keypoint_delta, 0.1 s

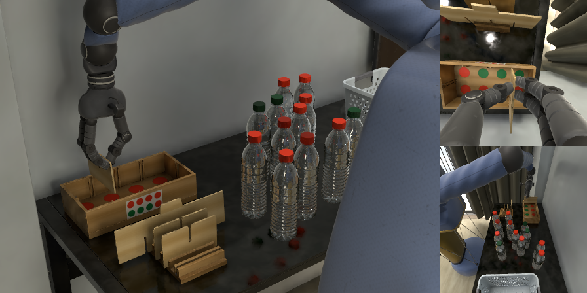R -280 712 1319, -3 100 -8, -82 -7 -57, 0, tips 0 -11 176, 15 9 178, -15 9 178. Camera 1643, -1 46 89, 100 2 0

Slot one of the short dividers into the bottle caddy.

R503511500493501499493500499t500528483i500479489m500479489
